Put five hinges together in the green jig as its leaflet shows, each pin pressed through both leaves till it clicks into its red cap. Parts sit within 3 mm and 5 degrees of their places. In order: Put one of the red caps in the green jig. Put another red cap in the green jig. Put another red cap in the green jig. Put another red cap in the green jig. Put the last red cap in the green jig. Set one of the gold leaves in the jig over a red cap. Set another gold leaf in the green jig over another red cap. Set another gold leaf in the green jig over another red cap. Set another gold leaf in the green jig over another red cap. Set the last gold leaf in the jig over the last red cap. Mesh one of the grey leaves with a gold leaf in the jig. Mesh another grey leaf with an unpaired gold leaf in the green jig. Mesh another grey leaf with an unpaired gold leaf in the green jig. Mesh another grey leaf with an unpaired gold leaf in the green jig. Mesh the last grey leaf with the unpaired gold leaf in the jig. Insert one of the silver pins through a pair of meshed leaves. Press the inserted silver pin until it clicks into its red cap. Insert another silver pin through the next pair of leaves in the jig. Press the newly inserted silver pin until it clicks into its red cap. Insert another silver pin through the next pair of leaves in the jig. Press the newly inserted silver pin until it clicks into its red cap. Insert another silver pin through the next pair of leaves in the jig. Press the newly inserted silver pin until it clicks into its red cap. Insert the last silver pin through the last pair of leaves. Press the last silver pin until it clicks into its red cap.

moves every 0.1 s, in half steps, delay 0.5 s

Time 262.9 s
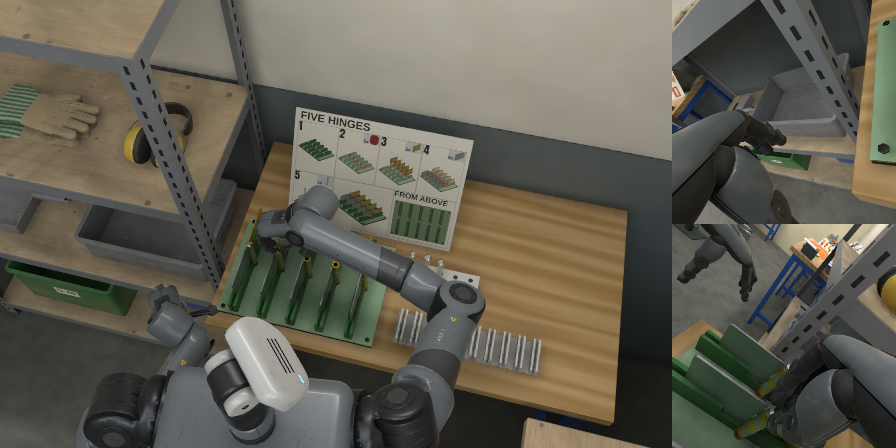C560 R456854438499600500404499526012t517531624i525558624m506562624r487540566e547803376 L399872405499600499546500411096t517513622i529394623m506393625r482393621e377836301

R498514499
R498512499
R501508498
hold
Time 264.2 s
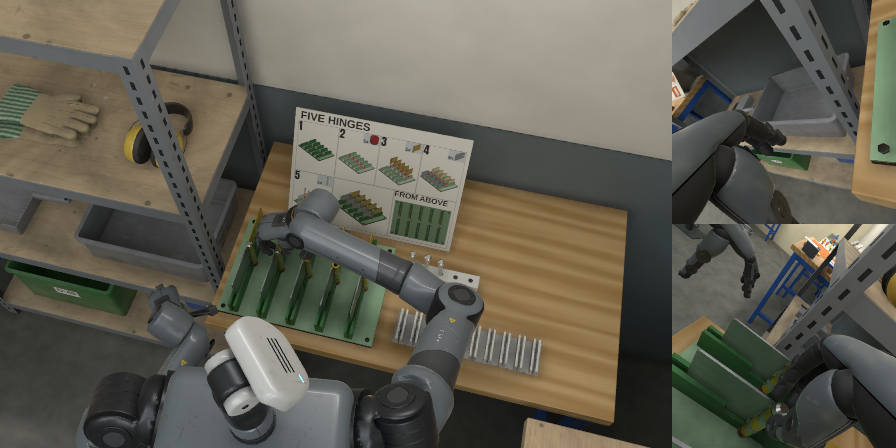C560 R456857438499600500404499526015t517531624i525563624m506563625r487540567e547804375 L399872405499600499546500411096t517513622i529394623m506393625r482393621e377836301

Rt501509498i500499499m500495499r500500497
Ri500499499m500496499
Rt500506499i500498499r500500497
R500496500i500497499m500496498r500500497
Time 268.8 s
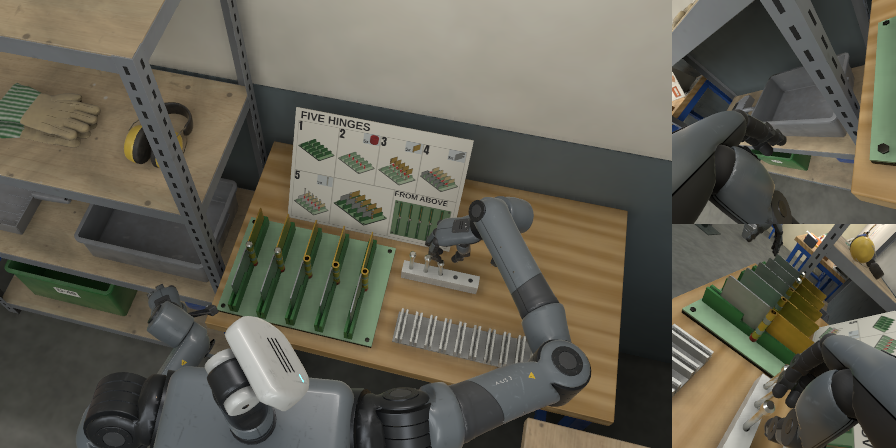C560 R552854430499600500404499527021t517528624i525565625m506565625r487540567e585789341 L399872405499600499546500411096t517513622i529394623m506393625r482393621e377836301

hold
R498504499
Rt500505500i500497500m500498500
Rt500507500i499495500m500495500
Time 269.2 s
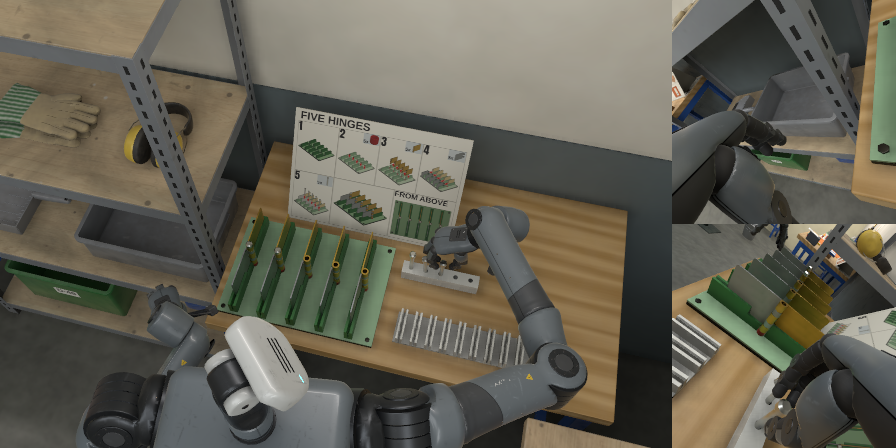C560 R553861429499600500404499527021t517528624i525565625m506565625r487540567e584792340 L399872405499600499546500411096t517513622i529394623m506393625r482393621e377836301

Ri499495500
Rt500506500i499494500m500495500
Rt500505500i499494500m500495500
Rt500505500i499494500m500495500
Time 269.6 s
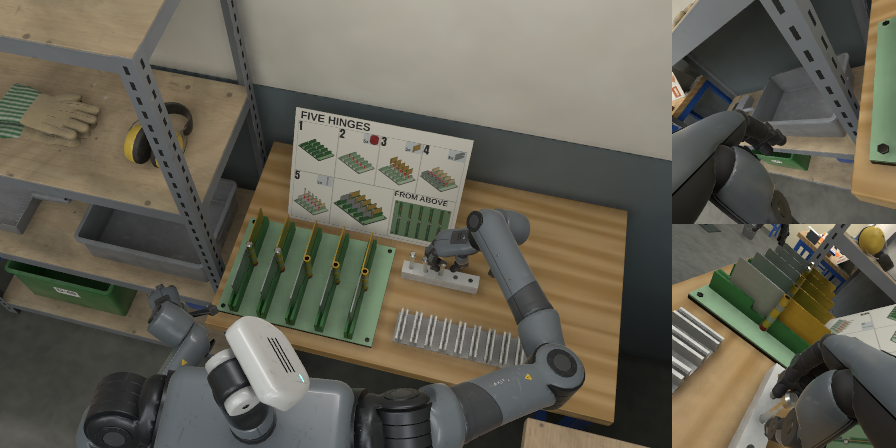C560 R553864429499600500404499527020t517528624i525565625m506564624r487540567e583794341 L399872405499600499546500411096t517513622i529394623m506393625r482393621e377836301

Rt500505500i499494500m500495500
Rt500503499i500498499m500499499
Rt501507497i500497498m500498498r500500498
Ri500498498r500500497
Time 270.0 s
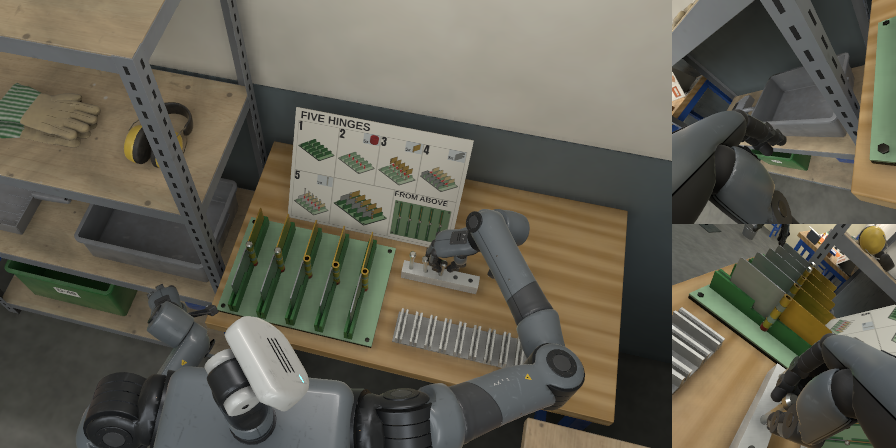C560 R553864429499600500404499527008t517535624i525560625m506560624r487540567e583794341 L399872405499600499546500411096t517513622i529394623m506393625r482393621e377836301

Rt501506498
Ri500497499m500496498r500500497
Rm500496499r500500497
hold
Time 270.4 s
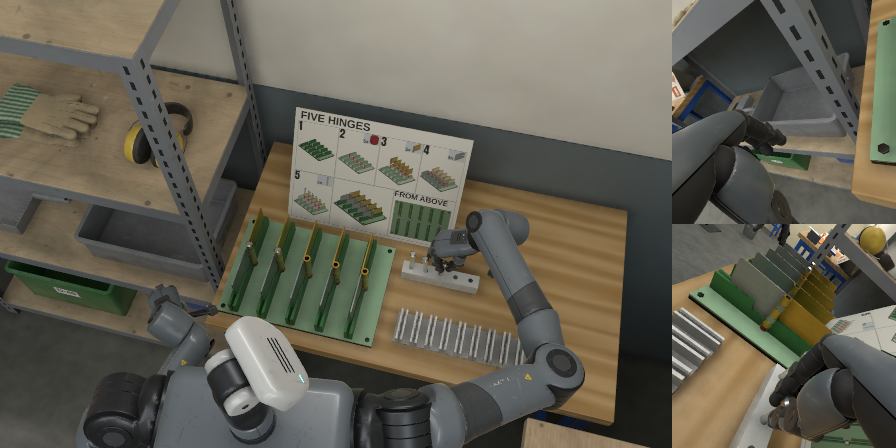C560 R553864429499600500404499527002t517537625i524555626m506556625r487540567e583794341 L399872405499600499546500411096t517513622i529394623m506393625r482393621e377836301

Rr500500497
R500498500
R501490498
R501478498t500506498r500501499
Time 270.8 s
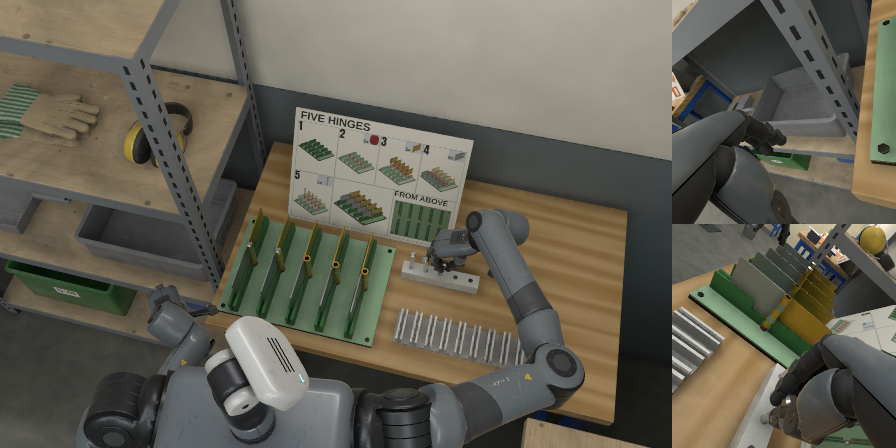C560 R553864429499600500404499527001t517539623i524555624m506557624r487540563e583794341 L399872405499600499546500411096t517513622i529394623m506393625r482393621e377836301

R498460499
R491444496
R469444486t500506498m500496498r500501499
R446452478t501507498i500496499e513468482
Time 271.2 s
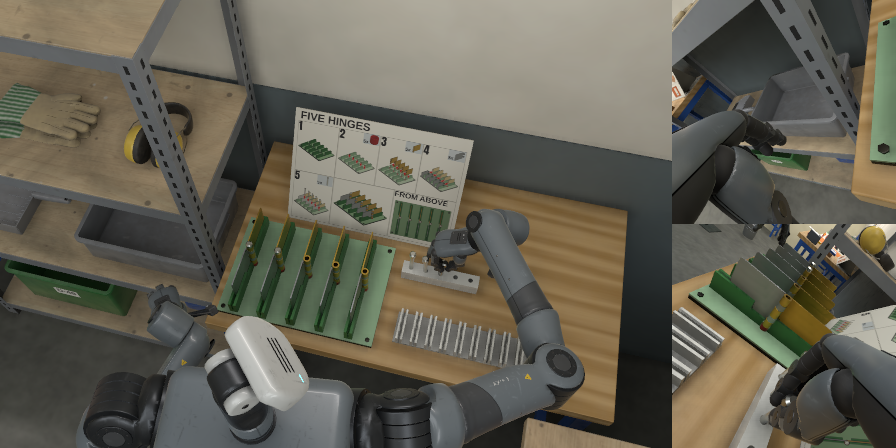C560 R553864429499600500404499527001t517539623i524555624m506557625r487540560e583794341 L399872405499600499546500411096t517513622i529394623m506393625r482393621e377836301

R430454471t501508498m500495498r500501498
R420454468
R417454464
R417454464r500501499
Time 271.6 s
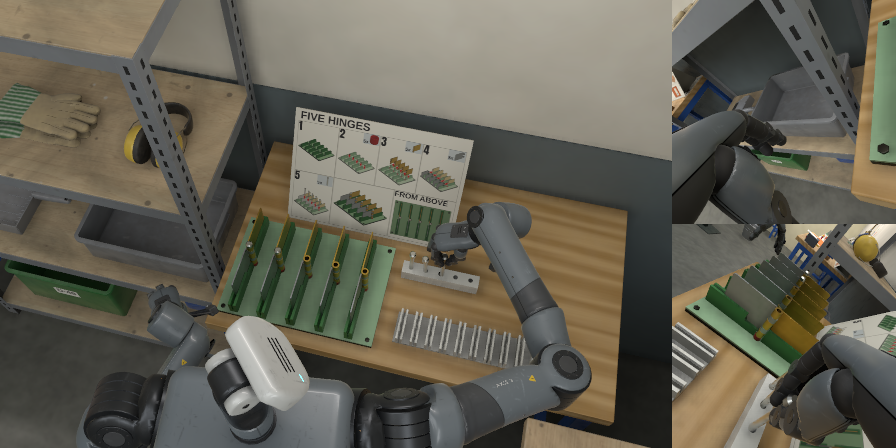C560 R551854428499600500404499527000t517539623i524555624m506556625r487541559e585790339 L399872405499600499546500411096t517513622i529394623m506393625r482393621e377836301

R415456470
R410460479
R406468494
R406474511e479516554
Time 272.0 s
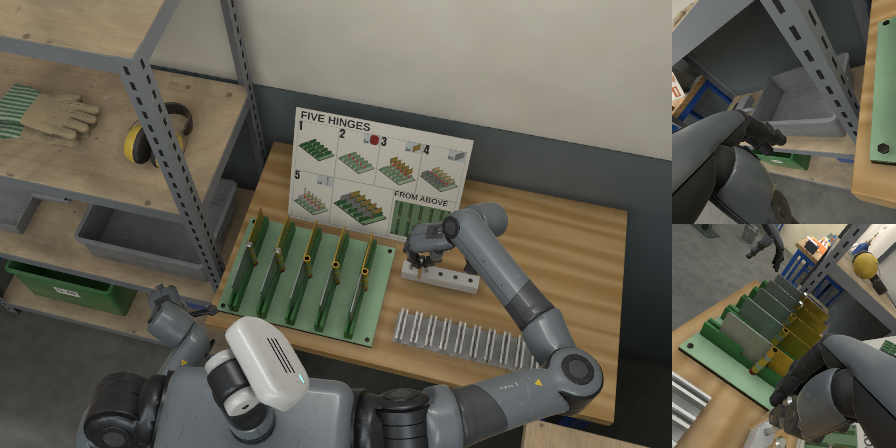C560 R536844422499600500404499527000t517540623i524555625m506556625r487542557e587784336 L399872405499600499546500411096t517513622i529394623m506393625r482393621e377836301

R406484529e470522568
R408494540500500500500
R411502548
R418506552
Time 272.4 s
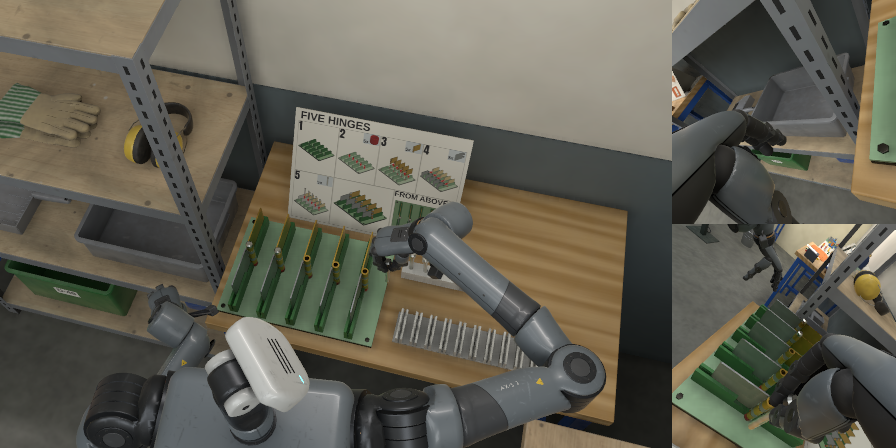C560 R516835416499600500404499527000t517540623i524555625m506556625r486543556e588781336 L399872405499600499546500411096t517513622i529394623m506393625r482393621e377836301

R426510553
R439514549
R458514538
R476510525
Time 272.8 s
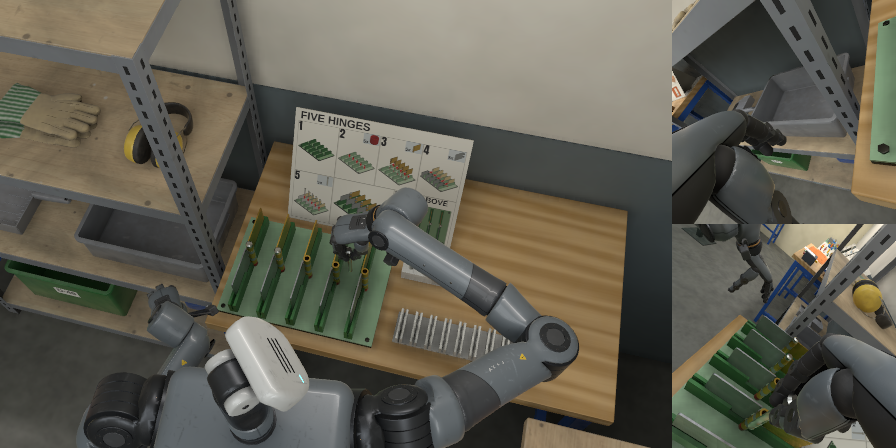C560 R496832423500600499404500526000t517540623i524555625m506556625r486543556e581787351 L399872405499600499546500411096t517513622i529394623m506393625r482393621e377836301

R491506512
hold
hold
hold
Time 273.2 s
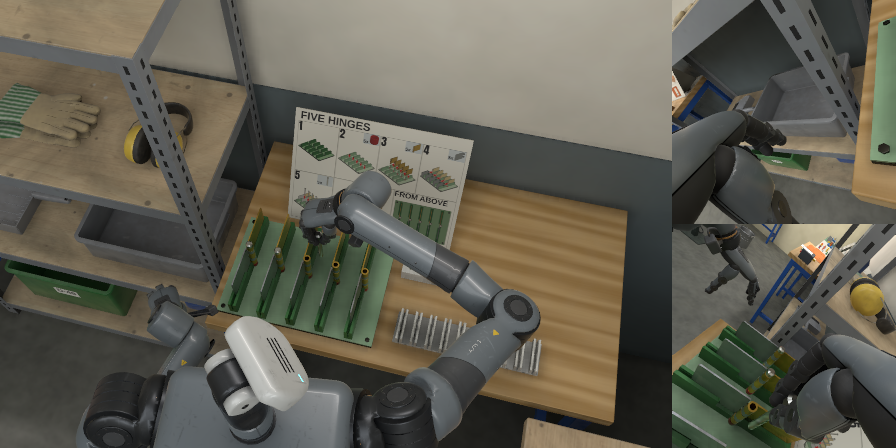C560 R480835434500600499404500526000t517540623i524555625m506556625r486543556e568792366 L399872405499600499546500411096t517513622i529394623m506393625r482393621e377836301

R492502493502500501500
R484504485503500503500
R482506485503500503500t500507498m500494497
R482506485503500503500
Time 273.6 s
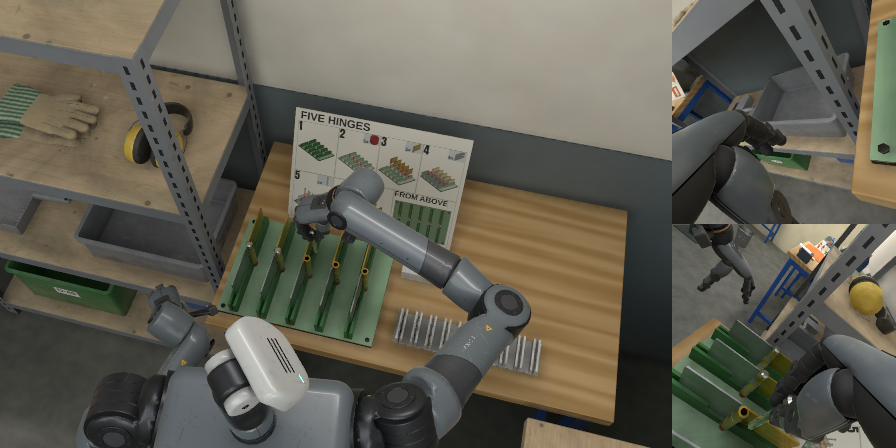C560 R478836436499600499404500526000t517540623i524555625m506556625r486543556e565793369 L399872405499600499546500411096t517513622i529394623m506393625r482393621e377836301

R488508491
R493510502
R495510507
R496510505
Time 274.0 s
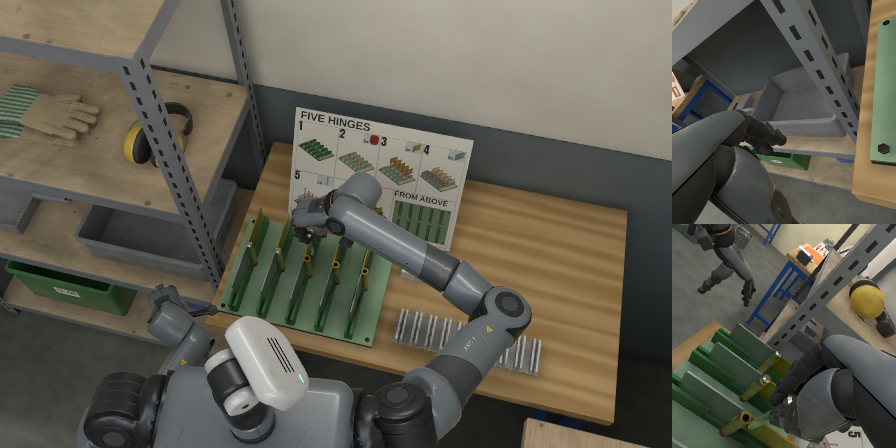C560 R476836434498600501404498527000t517540623i524555625m506556625r486543556e565794368 L399872405499600499546500411096t517513622i529394623m506393625r482393621e377836301

R499512502
R501512498
hold
R501502498
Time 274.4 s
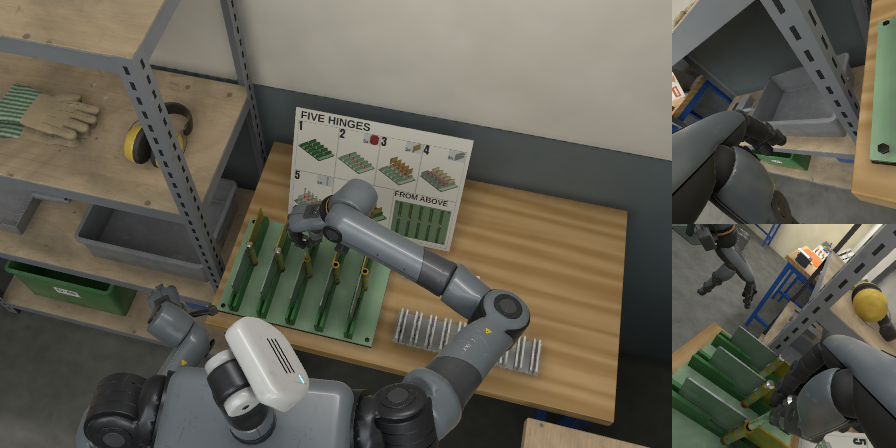C560 R474839433497600502404496526000t517540624i524554625m506556625r486543556e565795367 L399872405499600499546500411096t517513622i529394623m506393625r482393621e377836301

hold
R500500500
R500502500
R500510500
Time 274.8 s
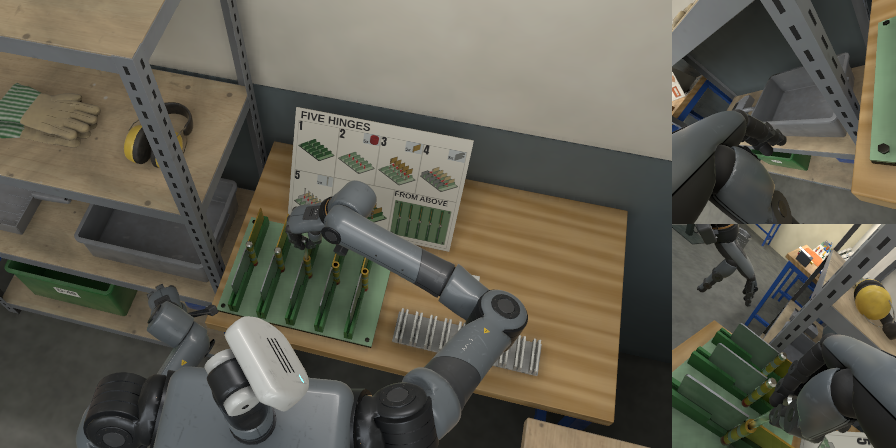C560 R473841433497600502404496526000t517540624i524554625m506556625r486543556e564797368 L399872405499600499546500411096t517513622i529394623m506393625r482393621e377836301

R500522500
R500534500
R500540500e497510497
R500542500
R500542500
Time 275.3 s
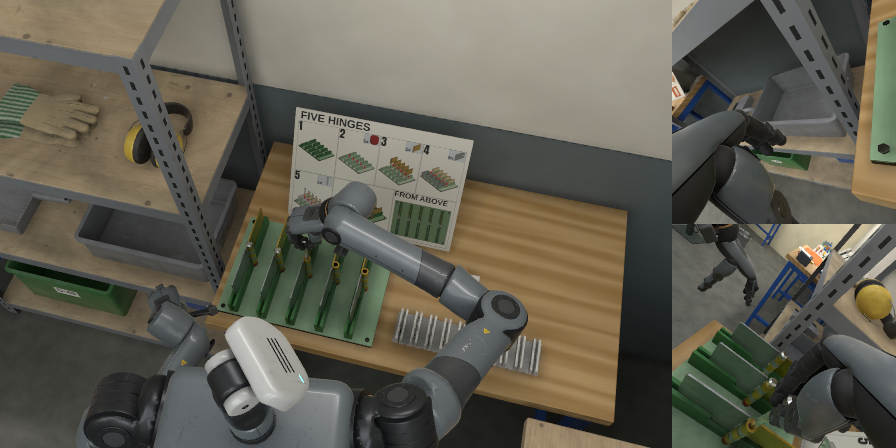C560 R473842433497600502404496526000t517540624i524554625m506556625r486543556e564797367 L399872405499600499546500411096t517513622i529394623m506393625r482393621e377836301

R501536498
R500526500
R501514498
R499504497
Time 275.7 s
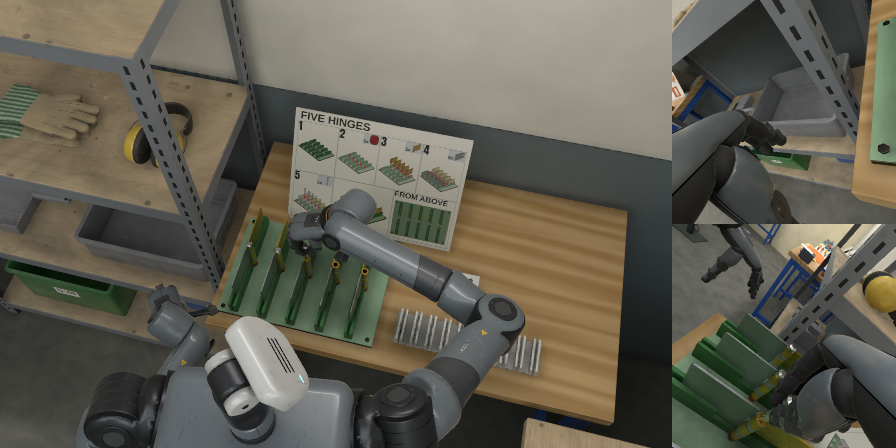C560 R473849433497600502404496526000t517540624i524554625m506556625r486543556e563799367 L399872405499600499546500411096t517513622i529394623m506393625r482393621e377836301

hold
R500500500
Rt500505498i500498499m500496498
Rt500502499i500499500m500498499
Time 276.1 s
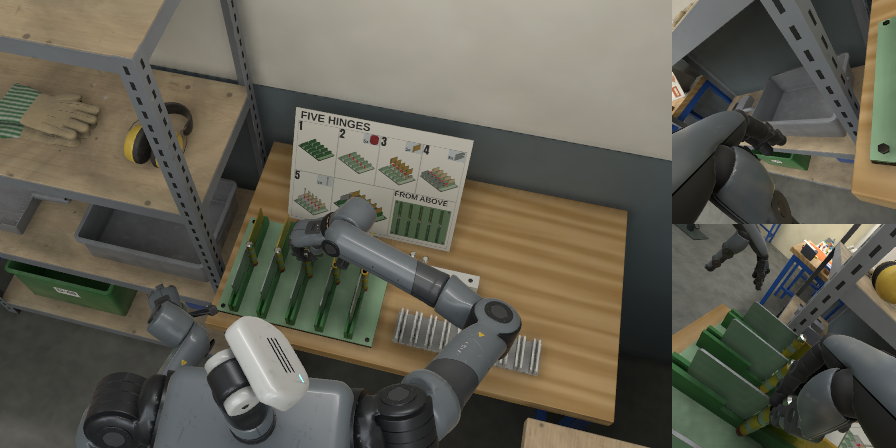C560 R473857433497600502404496526000t517540624i524554625m506556625r486543556e562802366 L399872405499600499546500411096t517513622i529394623m506393625r482393621e377836301

Rt500499500i500501500m500501500
Rt500499500i500501500m500501500
Rt500498500i500502500m500502500
Rt500498500i500503500m500503500
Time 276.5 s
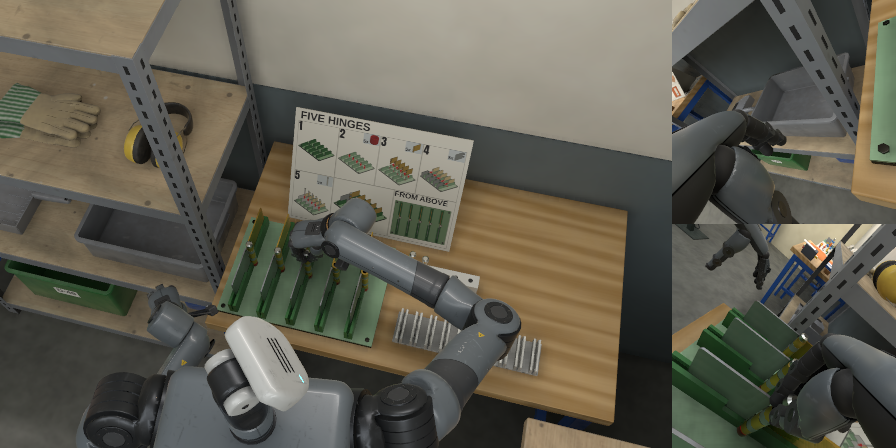C560 R473857433497600502404496527000t517540624i524554625m506556625r486543556e562802366 L399872405499600499546500411096t517513622i529394623m506393625r482393621e377836301

Rt500494500i501506500m500506500r500499502
Rt500489500i501511500m500510500r500499505
Rt500491500i501511500m500510499r500499505
Rt500495500m500505500r500499505
